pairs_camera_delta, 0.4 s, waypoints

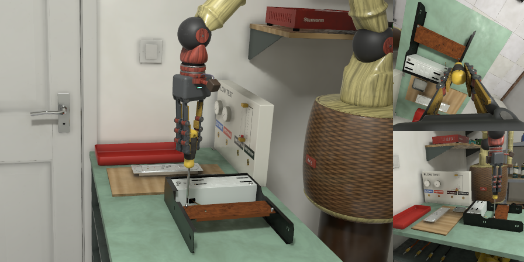R -18 32 1284, -5 96 27, -74 15 -65, 31. Camera 620, 5 -96 -27

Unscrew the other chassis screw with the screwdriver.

position x=-1 y=+9 z=+2 rotation rx=-1.3 ry=+27.2 rz=+8.0 grip=-9
